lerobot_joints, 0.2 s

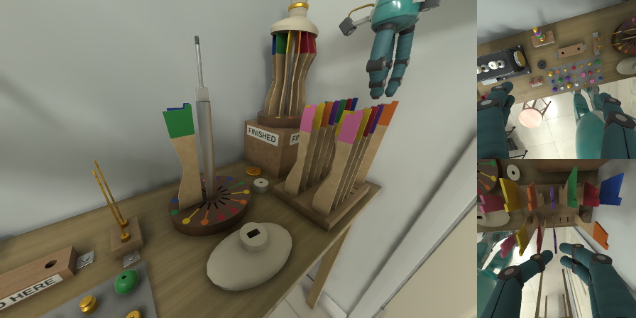R joints 94 89 -75 104 -76 98 -71, 413 -383 1037, -12 -10 -99, 30 -95 6, 10, tips 0 -14 145, 12 13 147, -12 13 146. L joints 93 97 -54 121 -64 102 -39, 340 322 1127, 1 -1 -100, 0 -100 1, 126, tips 0 75 145, 12 -74 147, -12 -74 147. Torso joints 473. Base. Head -19 27. Camera 194 -30 1054, 84 -29 -45, -32 -95 0
{"right_j1.pos": 94.5, "right_j2.pos": 88.7, "right_j3.pos": -75.3, "right_j4.pos": 104.1, "right_j5.pos": -76.3, "right_j6.pos": 98.0, "right_j7.pos": -70.8, "right_grip.pos": 8, "right_thumb_x.pos": 0.0, "right_thumb_y.pos": -14.1, "right_thumb_z.pos": 145.1, "right_index_x.pos": 11.5, "right_index_y.pos": 12.6, "right_index_z.pos": 146.6, "right_middle_x.pos": -11.5, "right_middle_y.pos": 12.9, "right_middle_z.pos": 146.5, "left_j1.pos": 93.4, "left_j2.pos": 97.3, "left_j3.pos": -54.0, "left_j4.pos": 120.9, "left_j5.pos": -63.6, "left_j6.pos": 102.0, "left_j7.pos": -39.1, "left_grip.pos": 100, "left_thumb_x.pos": 0.0, "left_thumb_y.pos": 75.1, "left_thumb_z.pos": 145.4, "left_index_x.pos": 11.5, "left_index_y.pos": -74.1, "left_index_z.pos": 146.5, "left_middle_x.pos": -11.5, "left_middle_y.pos": -74.1, "left_middle_z.pos": 146.5, "t1.pos": 473.1, "forward.pos": 0.0, "left.pos": 0.0, "turn_left.pos": 0.0, "pan.pos": -18.9, "tilt.pos": 27.0}

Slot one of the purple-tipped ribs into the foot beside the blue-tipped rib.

{"right_j1.pos": 93.6, "right_j2.pos": 88.6, "right_j3.pos": -75.5, "right_j4.pos": 104.4, "right_j5.pos": -76.9, "right_j6.pos": 97.0, "right_j7.pos": -70.7, "right_grip.pos": 8, "right_thumb_x.pos": 0.0, "right_thumb_y.pos": -14.2, "right_thumb_z.pos": 145.1, "right_index_x.pos": 11.5, "right_index_y.pos": 12.0, "right_index_z.pos": 146.5, "right_middle_x.pos": -11.5, "right_middle_y.pos": 13.1, "right_middle_z.pos": 146.4, "left_j1.pos": 93.4, "left_j2.pos": 97.3, "left_j3.pos": -54.0, "left_j4.pos": 120.9, "left_j5.pos": -63.6, "left_j6.pos": 102.1, "left_j7.pos": -39.1, "left_grip.pos": 100, "left_thumb_x.pos": 0.0, "left_thumb_y.pos": 75.1, "left_thumb_z.pos": 145.4, "left_index_x.pos": 11.5, "left_index_y.pos": -74.1, "left_index_z.pos": 146.5, "left_middle_x.pos": -11.5, "left_middle_y.pos": -74.1, "left_middle_z.pos": 146.5, "t1.pos": 473.1, "forward.pos": -0.1, "left.pos": -0.1, "turn_left.pos": 0.0, "pan.pos": -18.8, "tilt.pos": 26.9}
